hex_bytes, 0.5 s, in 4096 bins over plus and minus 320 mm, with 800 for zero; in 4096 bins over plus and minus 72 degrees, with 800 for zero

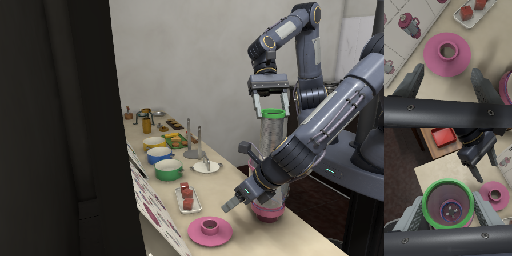R 229 224 800, 4 79 -61, -100 0 -6, 70. L 104 425 662, -48 76 43, 67 0 74, 70. Base. Camera 572, -1 31 95, 100 3 0

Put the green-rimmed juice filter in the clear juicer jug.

80A7F68178008008006EC8008008008008008005CE800800800
